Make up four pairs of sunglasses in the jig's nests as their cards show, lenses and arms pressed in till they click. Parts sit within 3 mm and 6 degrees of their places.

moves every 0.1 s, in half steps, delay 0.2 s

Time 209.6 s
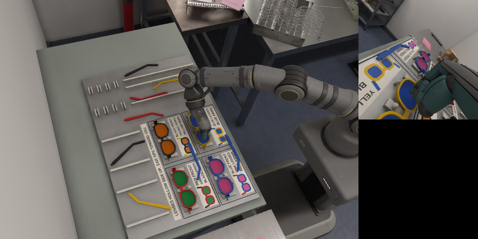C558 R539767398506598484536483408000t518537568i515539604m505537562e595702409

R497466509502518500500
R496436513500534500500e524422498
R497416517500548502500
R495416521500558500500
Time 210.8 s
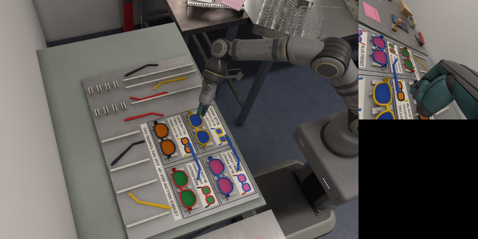C558 R536745407492599485456483412000t518537568i514541605m505537562e612671408

R491558522500562500500
R491574522500562502500
R493578521500560502500
R495570519502552500500e491510497
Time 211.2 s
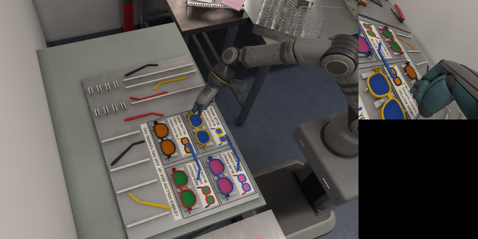C558 R534754412486598489422482440000t518537568i514541605m505537562e616666406

R496554515502540500500e489510496
R497538509502524500500
R499526504500512500500
R500522502
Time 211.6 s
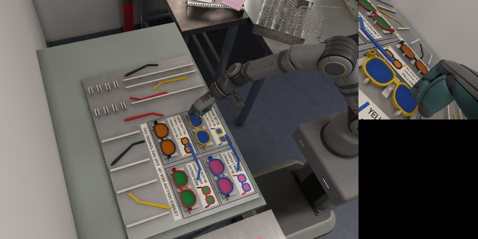C558 R533765415484598494409483463000t518537568i514541605m505537562e614668406

R500520500
R500522500
R500526500
R500526500
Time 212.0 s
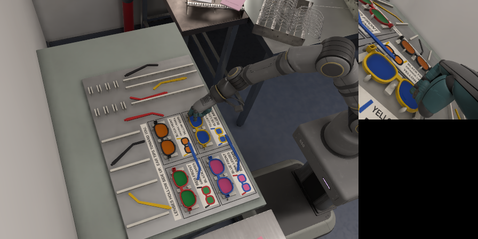C558 R533767415483598494408482465000t518537568i514540605m505537562e613669407

R500526500
hold
hold
R494502499
R487478496
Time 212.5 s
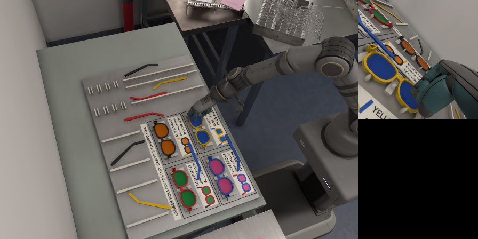C558 R533767415482598493408481465000t518537568i515540604m505537562e613669407

R468458489
R450446479
R427454471
R409468463
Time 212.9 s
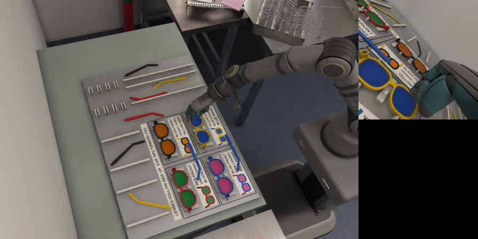C558 R530763414484598494408483465000t518537568i514540605m505537562e614669406

R399494461
R399520461
R414538469
R435544474
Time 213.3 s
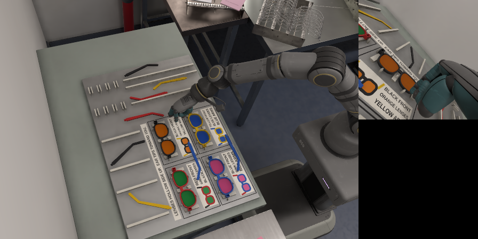C558 R514758407484599494408483465000t518538568i514541605m505537562e608673402

R463538485
R483528495
R496520501
R498518500
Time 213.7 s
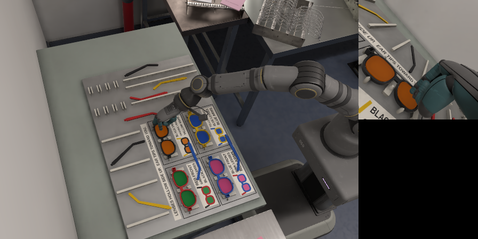C558 R503766403484599494408483465000t518538568i514541605m505537562e600685400

R500522500
R500528500
R502528500
hold
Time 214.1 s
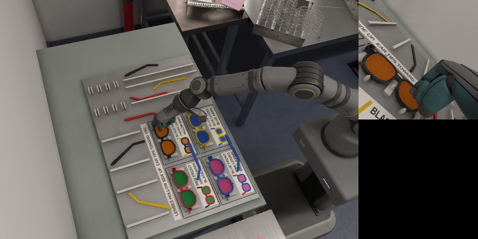C558 R502767403483598494408482465000t518538568i515539604m505537562e599687400

hold
R505504491
R511484478
R517480453
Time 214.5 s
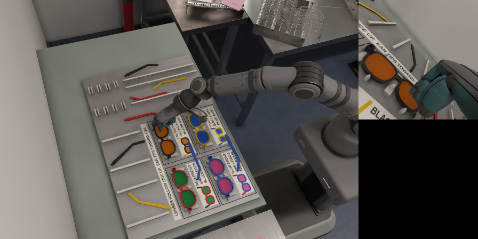C558 R502767403482598494408481465000t518538568i515540604m505537562e599687401

R526480435
R531494426
R530504431e514474474
R519512453
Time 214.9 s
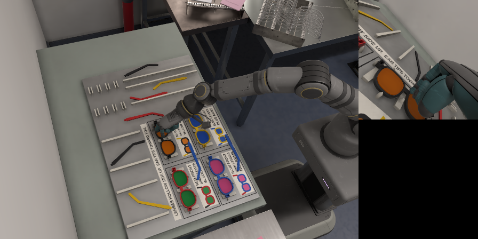C558 R506764394483598494408482465000t518538568i514541605m505537562e601682398

R509518478
R501518496
R500520502
R500522502
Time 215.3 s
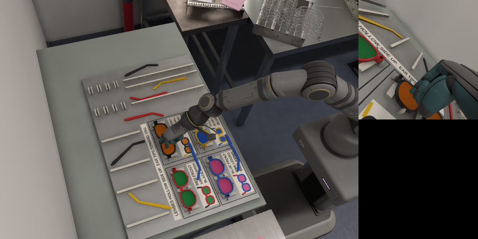C558 R509767386484598494408483465000t518538568i514541605m505537562e603679394

R500528502
R500530502
hold
hold
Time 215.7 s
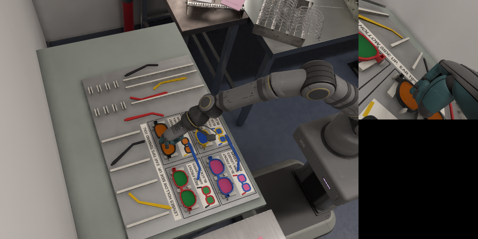C558 R509767386482598493408481465000t518538568i514540605m505537562e602680395

hold
R502504498
R504480489
R508464474
R514450459
